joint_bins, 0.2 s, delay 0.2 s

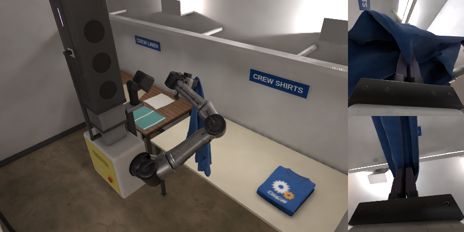R joints 115 24 -67 105 55 -102 70, 528 -68 876, 90 -1 -43, 1 100 0, 5. L joints 26 10 -59 83 -117 -52 41, 546 -26 391, 75 -24 62, -59 19 78, 4. Torso joints 589. Base. Camera -422 -966 1529, 54 63 -55, 73 -68 -7

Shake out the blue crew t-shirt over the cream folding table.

125 133 132 129 135 134 120 1 123 132 134 140 144 142 129 17 128 128 128 128
